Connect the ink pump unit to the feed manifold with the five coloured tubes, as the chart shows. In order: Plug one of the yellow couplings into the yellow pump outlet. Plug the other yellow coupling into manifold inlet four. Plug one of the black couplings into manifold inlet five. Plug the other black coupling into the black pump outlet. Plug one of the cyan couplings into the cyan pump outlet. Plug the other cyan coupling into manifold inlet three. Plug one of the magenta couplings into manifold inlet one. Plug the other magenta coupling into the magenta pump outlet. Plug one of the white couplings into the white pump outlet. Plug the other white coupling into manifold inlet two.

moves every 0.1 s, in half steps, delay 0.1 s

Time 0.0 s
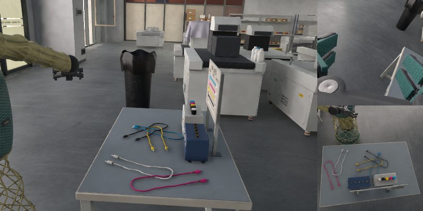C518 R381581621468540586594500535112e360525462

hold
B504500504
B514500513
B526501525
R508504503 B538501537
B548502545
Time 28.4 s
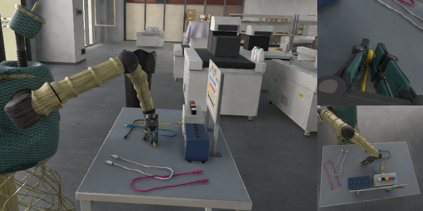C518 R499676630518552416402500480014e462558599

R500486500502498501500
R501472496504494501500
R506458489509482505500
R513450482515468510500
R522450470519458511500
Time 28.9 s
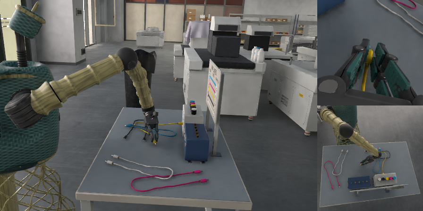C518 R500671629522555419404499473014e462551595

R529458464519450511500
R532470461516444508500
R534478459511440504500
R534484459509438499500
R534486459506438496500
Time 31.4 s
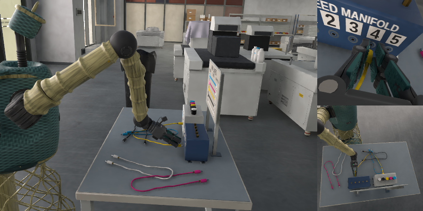C518 R531665602586551496495500400014e465531546

R511500500e500502504
R511500500
R511498500
R513500499
R517500500
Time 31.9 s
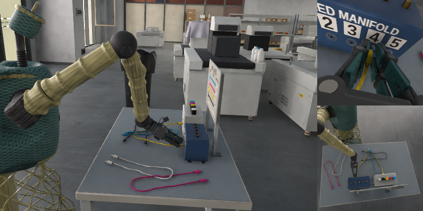C518 R533665602586551496495500400014e465531546

R517500500
R518498498
R520500499
R522500498
R522500500
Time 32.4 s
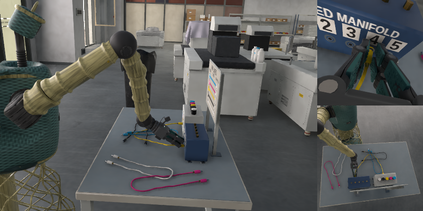C518 R535665602585552496495500400014e465531546

R522498498
R526498499
R529500498
R502502501500500500500
R503500499501500498500
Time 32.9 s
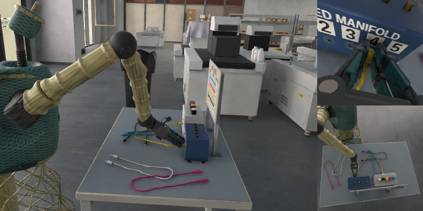C518 R536665602585553496495500400014e465532545

hold
hold
R504500500499500497500
hold
R503498499
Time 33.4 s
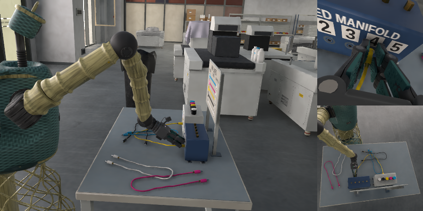C518 R536665602585552496496500400014e465532545

R498498499500500496500
R496498499
R496498500
hold
hold
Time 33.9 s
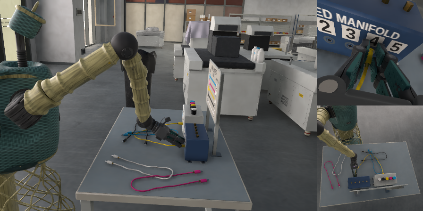C518 R536665602586550496496500400014e466532545

R496498499500500500518
hold
hold
hold
R497498501
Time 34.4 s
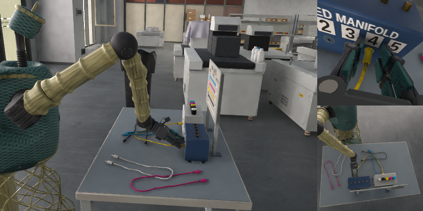C518 R535665602586550496496500400032e465532545

R489490502501502503500
R479480505505504508500
R465474513514508520500
R454474519523516534500
R450476524528524545500e468458460
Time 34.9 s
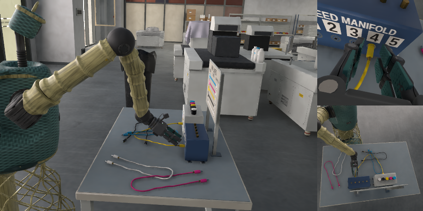C518 R529661603580560496490507401032e463528542

R449480532529530549500e477472464
R452484537525536548500e496496464
R454490536519540548500e507510475
R455496534511546545500
R452496537504552542500
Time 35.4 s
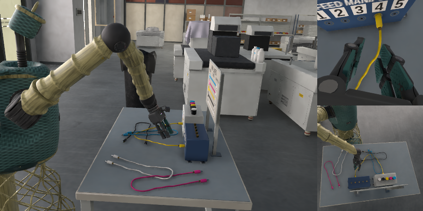C518 R516657612546588492454516413032e459523533

R450498541493556536500
R453502540485558529500
R454504538475558521500
R454506536468556511500
R456508537461552502500
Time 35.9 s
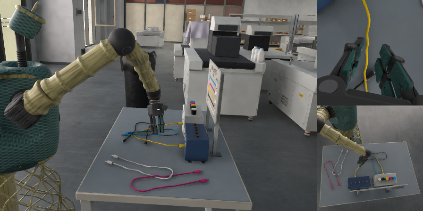C518 R503656622511593466415492449032e462528548

R460512534455548496500
R462514533453540489500
R463518529453534482500
R465522525453530478500
R469528520455524479500e481564608
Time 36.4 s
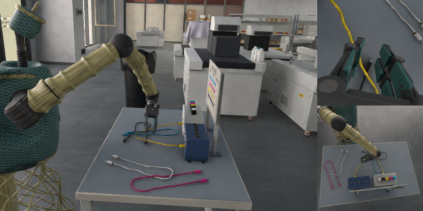C518 R492660630498572430401489491032e457536586

R475532514466516483500e493562576
R483534506477508487500e494548555
R490528498486504491500
R494522498
R497512497500500500500
